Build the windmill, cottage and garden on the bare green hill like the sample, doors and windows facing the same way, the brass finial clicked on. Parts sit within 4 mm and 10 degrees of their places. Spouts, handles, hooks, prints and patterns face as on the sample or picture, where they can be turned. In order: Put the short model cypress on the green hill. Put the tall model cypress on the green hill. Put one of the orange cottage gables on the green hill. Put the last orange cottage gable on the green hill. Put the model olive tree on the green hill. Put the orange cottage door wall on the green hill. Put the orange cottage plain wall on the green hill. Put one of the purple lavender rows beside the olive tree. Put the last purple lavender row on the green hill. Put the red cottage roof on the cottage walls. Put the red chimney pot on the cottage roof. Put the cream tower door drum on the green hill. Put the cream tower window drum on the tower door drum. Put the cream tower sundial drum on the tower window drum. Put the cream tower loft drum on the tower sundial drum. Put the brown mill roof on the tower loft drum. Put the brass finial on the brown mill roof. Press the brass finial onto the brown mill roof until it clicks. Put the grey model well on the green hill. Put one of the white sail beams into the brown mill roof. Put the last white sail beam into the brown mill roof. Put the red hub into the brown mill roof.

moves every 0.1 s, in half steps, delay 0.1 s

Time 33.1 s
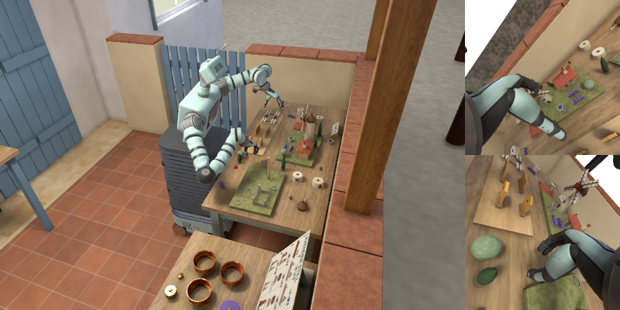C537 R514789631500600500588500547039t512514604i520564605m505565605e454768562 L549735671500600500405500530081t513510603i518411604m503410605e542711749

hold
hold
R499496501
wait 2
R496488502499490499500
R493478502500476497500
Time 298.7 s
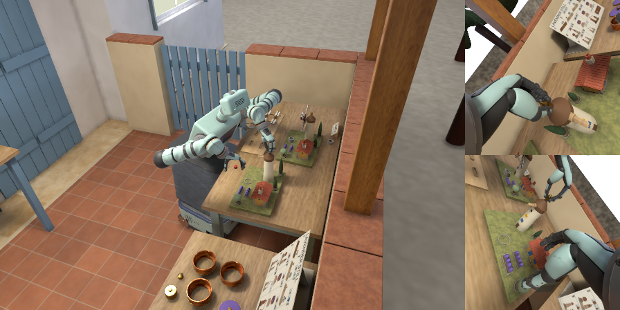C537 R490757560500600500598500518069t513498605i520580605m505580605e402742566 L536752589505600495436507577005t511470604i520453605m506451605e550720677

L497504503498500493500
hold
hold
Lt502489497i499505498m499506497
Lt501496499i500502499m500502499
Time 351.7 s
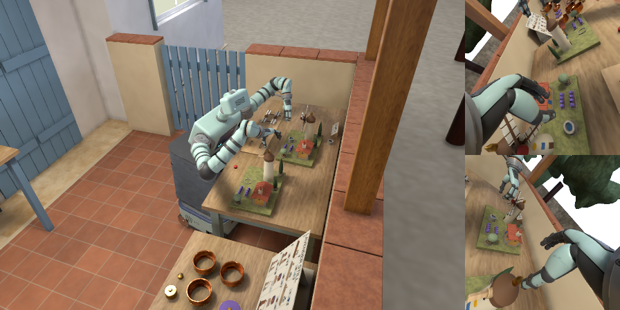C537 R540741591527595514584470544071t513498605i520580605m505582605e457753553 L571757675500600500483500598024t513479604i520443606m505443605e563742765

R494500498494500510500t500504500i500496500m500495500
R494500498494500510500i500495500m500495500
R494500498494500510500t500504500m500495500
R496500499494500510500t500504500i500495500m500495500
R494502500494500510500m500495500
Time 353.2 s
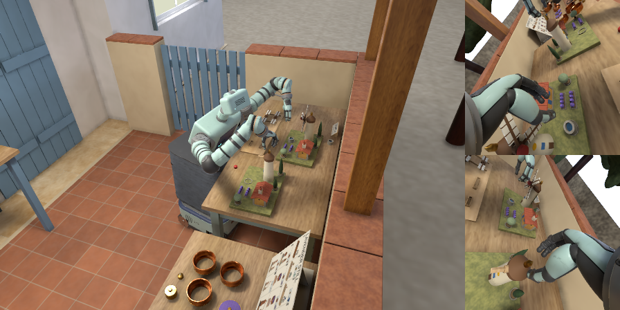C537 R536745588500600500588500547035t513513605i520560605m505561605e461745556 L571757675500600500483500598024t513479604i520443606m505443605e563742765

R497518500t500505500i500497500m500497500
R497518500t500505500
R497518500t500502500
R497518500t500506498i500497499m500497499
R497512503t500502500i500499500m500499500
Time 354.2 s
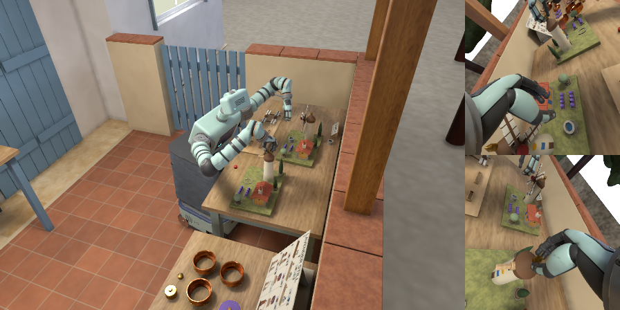C537 R536753588500600500588500547015t513527604i520553605m505554604e460749554 L571757675500600500483500598024t513479604i520443606m505443605e563742765

hold
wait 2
R497496500t500506499i500496500m500496500
hold
R497492500t500506500i500496500m500496500
R497490500t500504500i500496500m500496500
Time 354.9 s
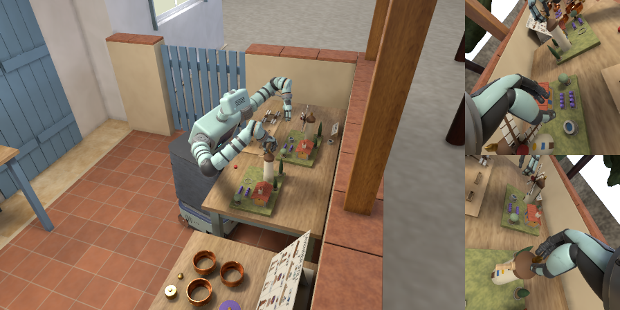C537 R536753588500600500588500547015t513526604i520553605m505554605e460749554 L571757675500600500483500598024t513479604i520443606m505443605e563742765

Rt500503500i500496500m500496500
Rt500504500i500495500m500496500
Rt499500500i500499500m500499500
Rt500504498i500498499m500499499
Rt501509497i499497498m500497498
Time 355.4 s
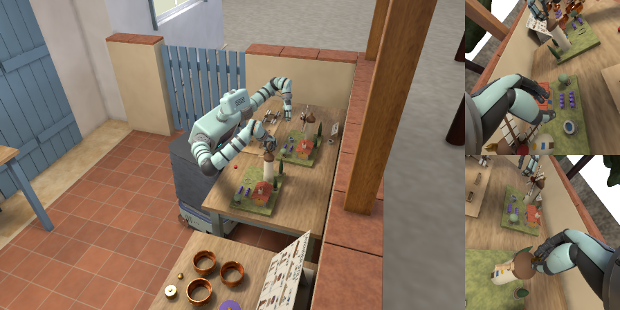C537 R536752588500600500588500547009t513528605i520550606m505550605e460748554 L571757675500600500483500598024t513479604i520443606m505443605e563742765

R499500501t501512496i499495498m500496498
R497500503
R496502502t501510497
R497504500t501507498i499497499m500497499
Rt501502500i500499500m500499500
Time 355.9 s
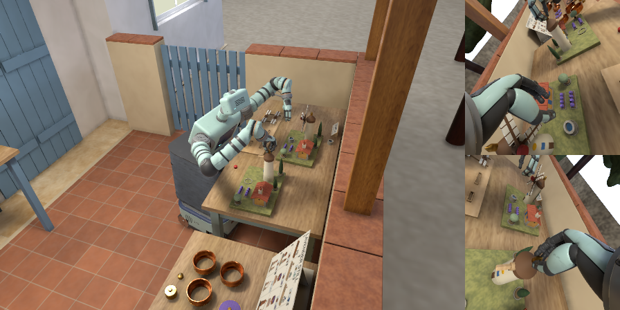C537 R536752588500600500588500547007t512530604i520549605m505550605e460749554 L571757675500600500483500598024t513479604i520443606m505443605e563742765

Rt500499500i500501500m500501500
Rt500499500i500502500m500502500
Rt500498500i500503500m500502500
Rt500498500i500503500m500503500
Rt500494500i500505500m500505500
hold
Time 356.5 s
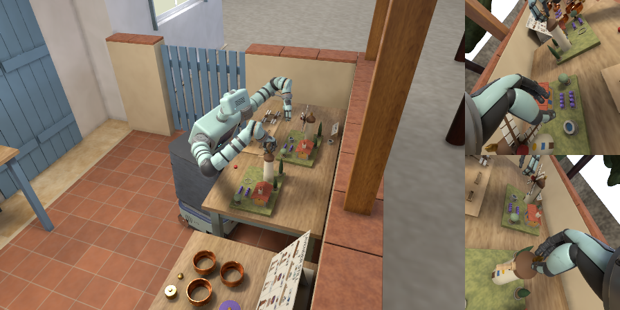C537 R536753588500600500588500547012t512528604i520552605m505552605e460749554 L571757675500600500483500598024t513479604i520443606m505443605e563742765

Rm500503500
Ri500502500
Rt500499500
Rm500501500
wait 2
R499500501
R500502500t500503500i500498500m500498500
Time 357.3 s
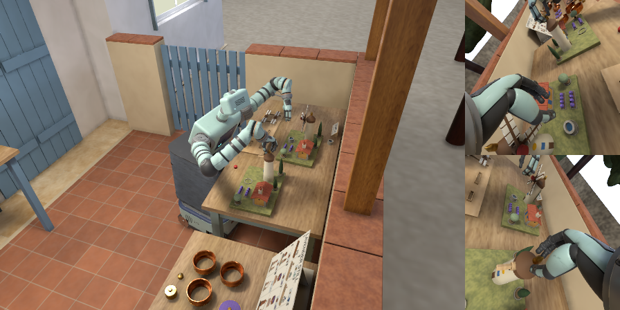C537 R536753588500600500588500547023t512522604i520557605m505557605e460749554 L571757675500600500483500598024t513479604i520443606m505443605e563742765

Rt500505500i500496500m500496500
R497498500
Rt500504500i500496500m500496500
Rt500504500i500496500m500496500
Rt500504500i500496500m500496500
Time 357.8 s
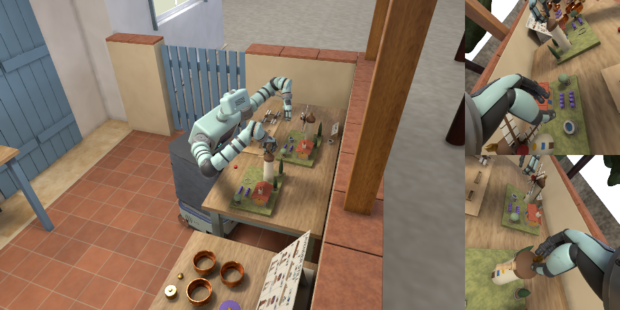C537 R536754588500600500588500547014t512527604i520553605m505553605e459749554 L571757675500600500483500598024t513479604i520443606m505443605e563742765

Rt500504500i500496500m500496500
Rt500499500i500495500m500496500
Rt500501500i500499500m500501500
Rt501508498i499498499m500498499
Rt502515495i499496498m500496498
Rt502518493i498493497m500493497
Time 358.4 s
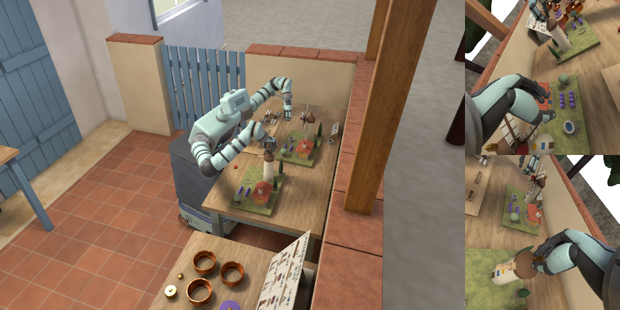C537 R536754588500600500588500547007t513530605i520549605m505550605e460749554 L571757675500600500483500598024t513479604i520443606m505443605e563742765

Rt502515494
Rt501515494i498492497m499492496
hold
R497494500
R497490500
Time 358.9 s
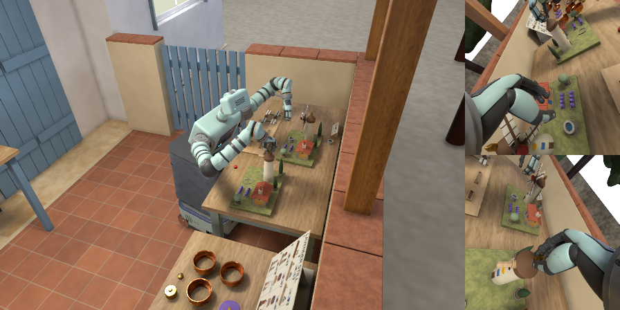C537 R536754588500600500588500547005t512532604i520549605m505549605e459749554 L571757675500600500483500598024t513479604i520443606m505443605e563742765

hold
hold
hold
R499498501500496500500
R499498501500492500500
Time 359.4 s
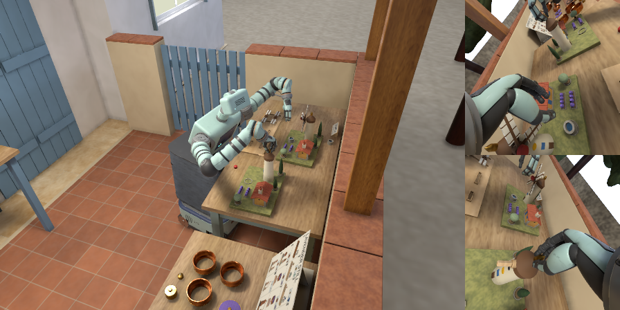C537 R536753588500600500588500547005t512532604i520549605m505549605e460749554 L571757675500600500483500598024t513479604i520443606m505443605e563742765

R497498500500490500500
R497500500500492500500
R497502500
R497502500500498500500t501511497i499494498m500494498
Rt500504499i500498499m500498499
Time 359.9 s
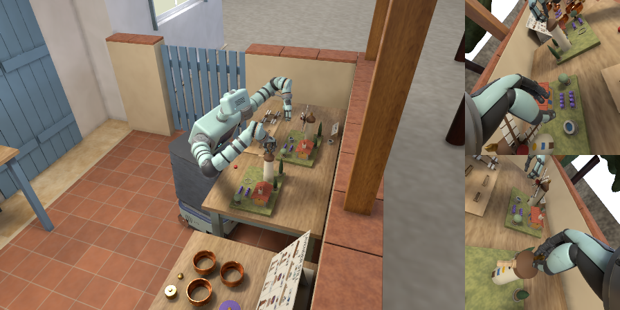C537 R536754588500600500585500553005t512532604i520549605m505549604e460750554 L571757675500600500483500598024t513479604i520443606m505443605e563742765

Rt500500499i500501500m500501500
Rt500499499i500502500m500502500
R499498501t500499499i500502500m500503500
Rt500498500i500502500m500503500
Rt500494500i500506500m500506500
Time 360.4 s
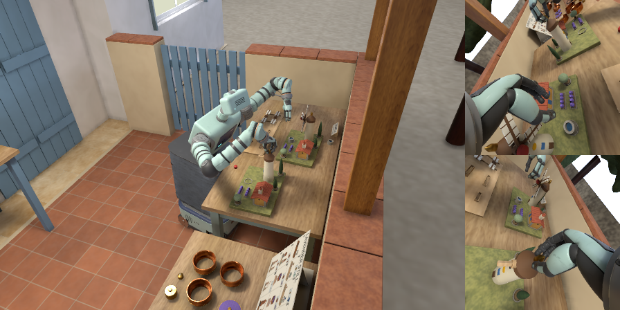C537 R536754588500600500585500553010t512529604i520551605m505551604e461750554 L571757675500600500483500598024t513479604i520443606m505443605e563742765

Rt500492500i500505500
Rt500494501m500504501
hold
hold
Rm501500500
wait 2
R497484500 L501472501
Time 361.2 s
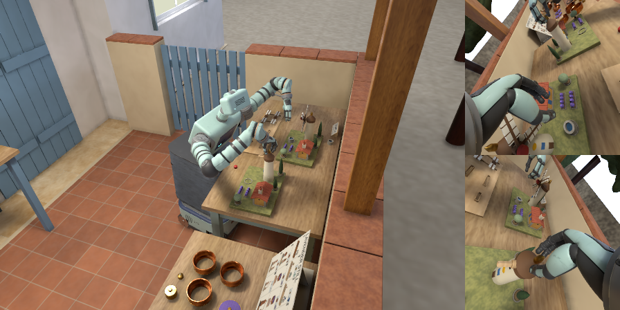C537 R536754588500600500585500553023t512521605i520557605m505557605e461750554 L571757675500600500483500598024t513479604i520443606m505443605e563742765

R497466500 L509446502
R496448502499502499500 L517424502
R490436499500506500500 L528408501t500501500i500499500m500498500
R468432493500516500500 L540404503e521474449
R443436486500526500500 L550406504t500502500i500498500m500497500e517468445
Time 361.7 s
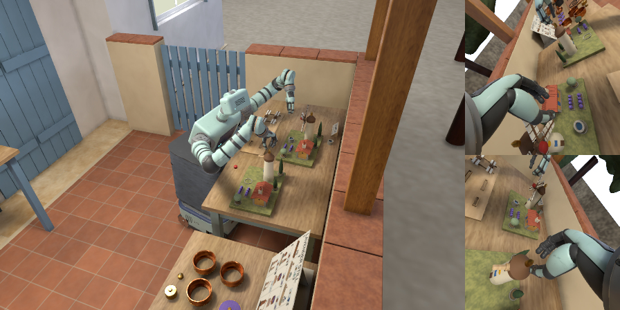C537 R536744588500600500586500551023t512521605i520557605m506557605e462744556 L575742675500600500483500599024t513479604i520443606m505443605e567739758

R420452482500530500500 L563414505t500502500i500498500e516470442
R409470478500530500500 L574428504499500499500t500502500i500497500m500498500
R409482478500528500500 L587450505497502497500t500502500m500498500
R418488481500526500500 L598476507496504499500t500503500i500498500m500498500
R437492484500518500500 L602506508494506498500i500498500m500498500
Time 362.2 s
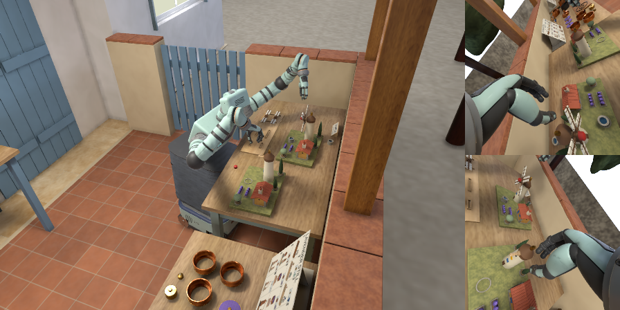C537 R515733583501600500596499526023t512521605i520557605m506557605e442737555 L595721676499600499484501599030t512481604i520439606m505439605e570731743

R457494491500508503500 L600532508494506498500t500503500i500498500m500498500
R479494497 L590554507494506498500i500497500m500498500
R492496500 L578570508493506496500t500502500m500498500
R497498503500500500500 L568580507493506496500t500503500i500497500m500498500
L558584506494506498500m500498500
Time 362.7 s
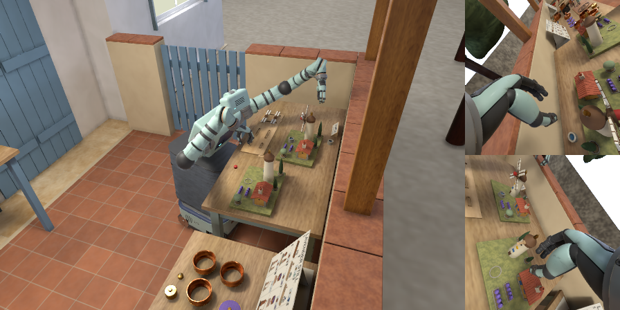C537 R505732581500600500598500518023t512521605i520557605m506557605e431737556 L621732677499600493491507599036t512485604i520436606m506436605e575736735

L550588504494508498500t501503500i500498500m500497500
R497496500 L544592502494508498500i500498500
L540596503494506498500t500503500i500498500m500498500
L534598504493506499500i500498500m500498500
L530598502493506499500
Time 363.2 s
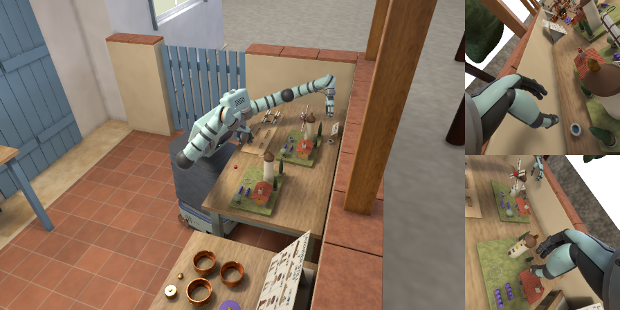C537 R505732581500600500598500518023t512521605i520557605m506557605e431737556 L635758678500599487498513599043t513488604i520433606m506433605e580750736

L524598500494506500500t500501500
L520596499496506499500
L515590498496504499500
L508570497
L503548497
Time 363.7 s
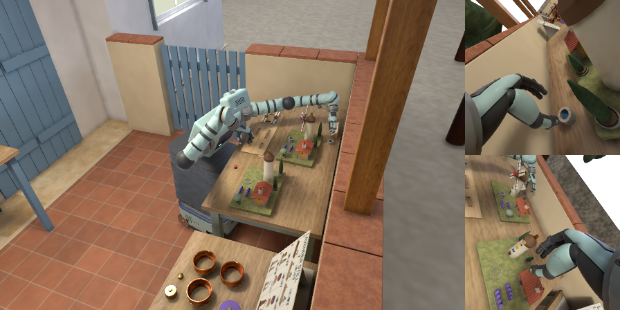C537 R505732581500600500598500518023t512521605i520557605m506557605e431737556 L643786677499598481503519598046t513490604i520432606m506431605e582765735

L499522499
hold
hold
hold
hold
L496496502500502500500
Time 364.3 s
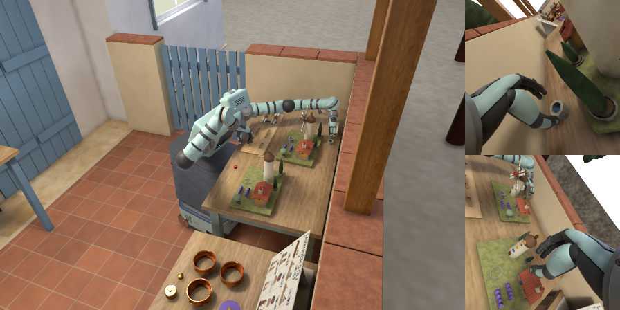C537 R505732581500600500598500518023t512521605i520557605m506557605e431737556 L644792677499598481503519598046t513490604i520432606m506431605e582768735

L494496500
hold
L496496502
hold
hold
L497512497
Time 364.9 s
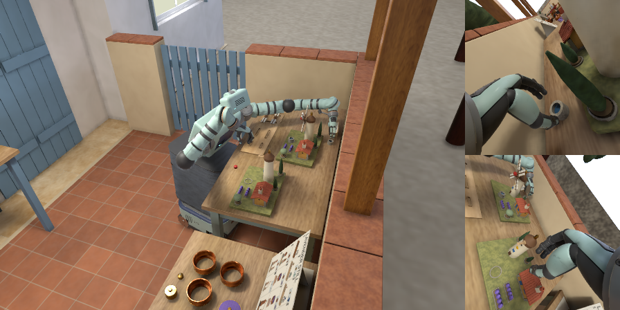C537 R505732581500600500598500518023t512521605i520557605m506557605e431737556 L643792677499598481504519598046t513490604i520432606m506431605e582768735

L498528493
L497534492
L497532492t500499500
L497524495t500494500i500502500m500502500
L497516497t500499500i500501500m500501500
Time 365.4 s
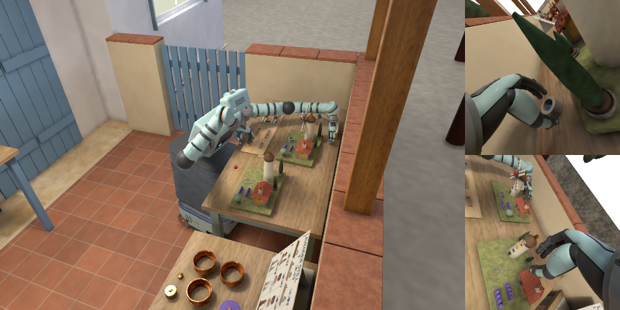C537 R505732581500600500598500518023t512521605i520557605m506557605e431737556 L643801675499598481504519598045t513490604i520432606m506431605e582772735

L496506499m500501500
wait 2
Lt500497500i500503500m500503500
Lt500495500i500505500m500505500
Li500505500m500505500
Lt500496500i500506500m500505500
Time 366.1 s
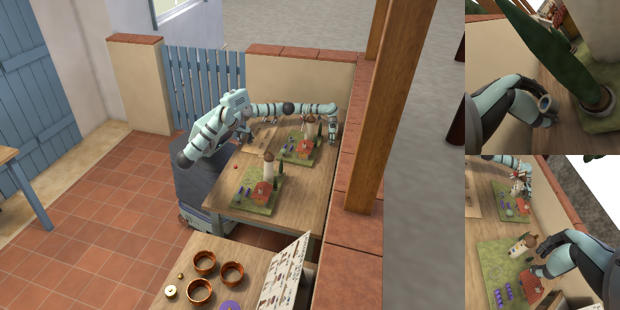C537 R505732581500600500598500518023t512521605i520557605m506557605e431737556 L643802674499598481504519598039t513486604i520435606m506435605e582773735

Lt500496500i500506500m500505500
Lt500501500i500501500m500505500
Lt500497499i500502499m500501499
Lt501490498i499505498m500503498
Lt501484497i499507498m500505498
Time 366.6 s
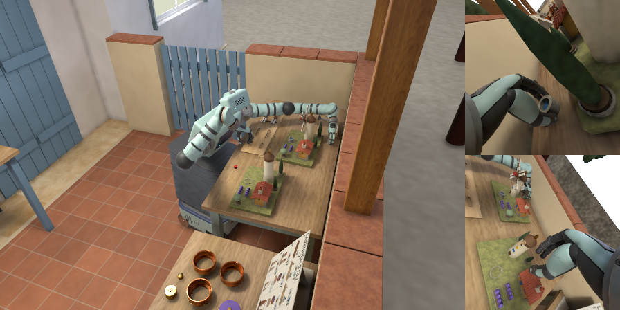C537 R505732581500600500598500518023t512521605i520557605m506557605e431737556 L643802674499598481504519598033t512485605i520439606m506440605e582773735

Lt501488498i499505499m500504499
Lt501488498i499506499m500505499
L496486502
L496474502
L497462500t501488498
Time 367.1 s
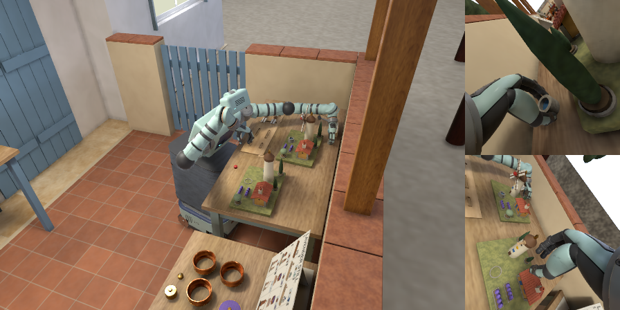C537 R505732581500600500598500518023t512521605i520557605m506557605e431737556 L643802675499598481504519598031t513483604i520440605m506440605e582773735

L497460500t501487498
L496474502
L496490502t501487497i499507499
Lm500506498
Lt501486497
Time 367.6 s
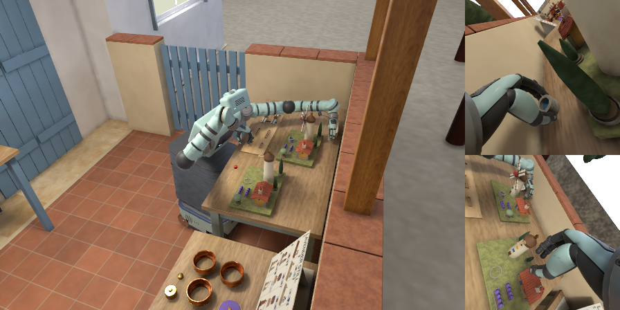C537 R505732581500600500598500518023t512521605i520557605m506557605e431737556 L643795675499598481504519598030t513483604i520440605m506440605e582770734

L496492502
L493472499i499508498
L489446498t501485496
L480420498m499507498
L474402496e497454497
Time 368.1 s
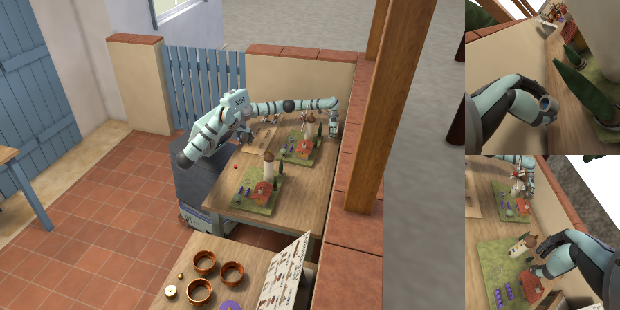C537 R505732581500600500598500518023t512521605i520557605m506557605e431737556 L643789674499598481504519598030t512483604i520441605m506440605e582767734

L468394493
L463394494
L457396491
L453400490
L447402490
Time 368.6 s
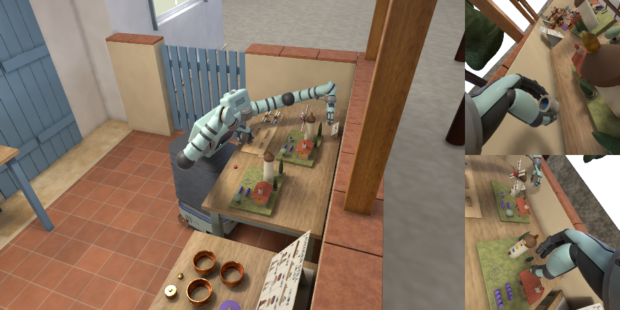C537 R505732581500600500598500518023t512521605i520557605m506557605e432737556 L634762672499598481504519598030t512483604i520441605m505440605e581754735

L443404489
L437408487
L431414484
L424422483
L417430482
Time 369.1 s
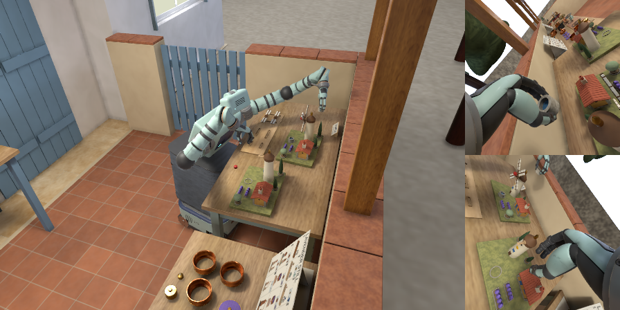C537 R505732581500600500598500518023t512521605i520557605m506557605e432737556 L618736669499598481504519598030t512483604i520441605m505440605e578743735

L408442480e487476512
L402456477
L397474478
L395494476
L399516475
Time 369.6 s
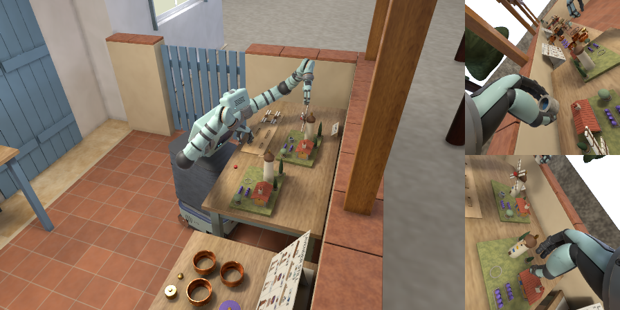C537 R504732581500600500598500518023t512521605i520557605m506557605e431737556 L592723663499598481504519598030t512482604i520441605m505440605e575737739

L402534477
L410552481
L417564482
L430574483
L443576486
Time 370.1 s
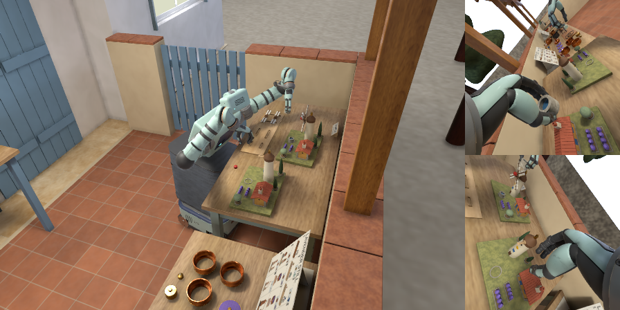C537 R505732581500600500598500518023t512521605i520557605m506557605e431737556 L566734657500598481504519598030t512482604i520441605m505440605e573740746

L458564493
L474546496
L486522498500500500500
hold
hold
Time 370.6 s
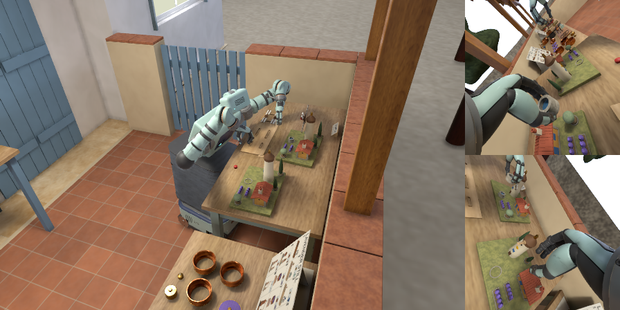C537 R505732581500600500598500518023t512521605i520557605m506557605e431737556 L556749655499598481504519598030t512482604i520441605m505440605e573744750

hold
hold
hold
L501498501
hold
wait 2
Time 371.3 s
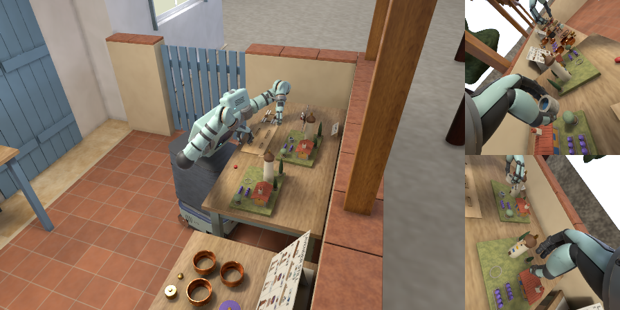C537 R505732581500600500598500518023t512521605i520557605m506557605e431737556 L556750655499598481504519598030t512482604i520441605m505440605e573744749

R497490503 L497492503
R493476505499500499500e503484503 L493476505499500499500e497484500
R492458506e493464507 L493458505e493466502
R492444506499500499500e491448510 L492444506499500499500e490456499
R493442505499500499500e496448510 L493440505499500499500e493456496
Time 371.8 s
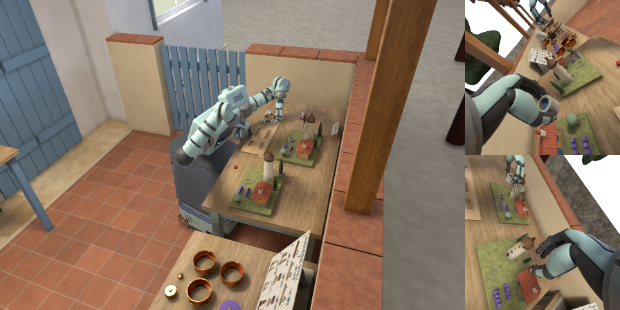C537 R504725581501600499598499518023t512521605i520557605m506557605e431732557 L556743655500598480504520598030t512482604i520441605m505440605e572740750

R499452501e495452509 L499452501e493458496
R501460499e493454507 L503460500e493460499
R501460499e492454509 L501460499e490458499
R501462501e495456509 L500462500e491462498
R501466501e498460506 L500466500e494466498
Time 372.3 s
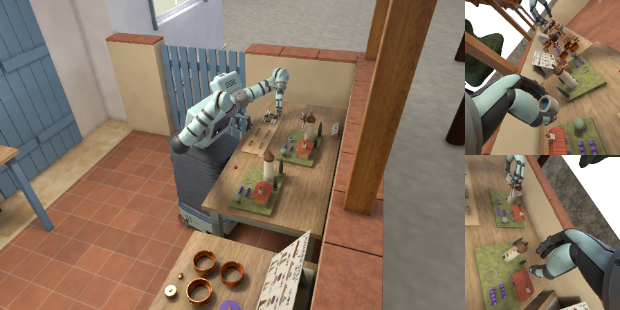C537 R503712582501600499598499518023t512521605i520557605m506557605e428718560 L555730655500598480504520598030t512482604i520441605m505440605e569727751

R501466499e495460506 L503466500500500500500e493464499
R503474497501500501500e492460506 L503474500501500501500e492466500
R504490498e497478503 L501490499e497484497
L501500499
R501500499
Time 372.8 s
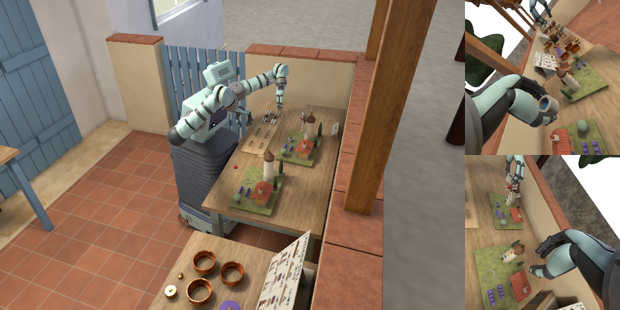C537 R504707581500600500598500518023t512521605i520557605m506557605e426707562 L556725655499598481504519598030t512482604i520441605m505440605e567718751

hold
hold
hold
B497497503
B491488510
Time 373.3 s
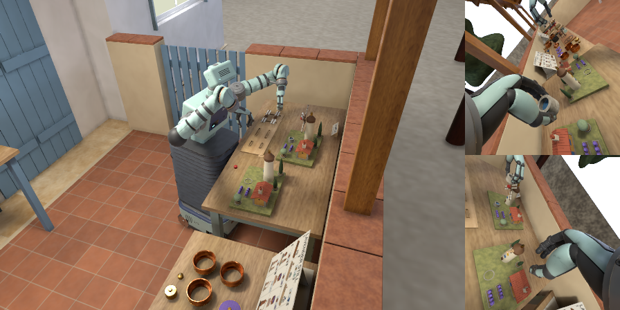C537 R505707581500600500598500518023t512521605i520557605m506557605e426708562 L556725655499598481504519598030t512482604i520441605m505440605e567718751

B483477520
B475468529
B470460536
B467455540
B465453542
